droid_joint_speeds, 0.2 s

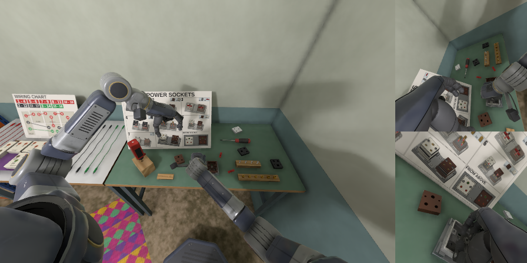R joints -21 28 -34 72 -16 -67 51, 507 94 25, 8 1 -100, 99 13 8, 3, tips 17 33 107, 18 59 108, 7 43 67, -10 41 59, -22 40 54. L joints 57 76 -59 102 88 -86 -9, 473 191 323, 0 0 -100, -64 76 0, 71, tips 15 -4 124, 24 -90 125, 6 -89 125, -10 -40 66, -21 -39 60. Torso joints 629. Base. Camera 114 15 693, 70 12 -70, 17 -99 0

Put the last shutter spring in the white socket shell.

[-0.01, 0.01, 0.00, 0.00, 0.00, -0.01, 0.00, 0.95, 0.000, 0.000, 0.000, 0.000, 0.000, 0.000, 0.000, 0.000, 0.000, 0.000, 0.000, 0.000, 0.000, 0.000, 0.000, 0.00, 0.00, 0.00, 0.00, 0.00, 0.00, 0.00, 0.27, 0.000, 0.000, 0.000, 0.000, 0.000, 0.000, 0.000, 0.000, 0.000, 0.000, 0.000, 0.000, 0.000, 0.000, 0.000, 0.000, 0.000, 0.000, 0.00]
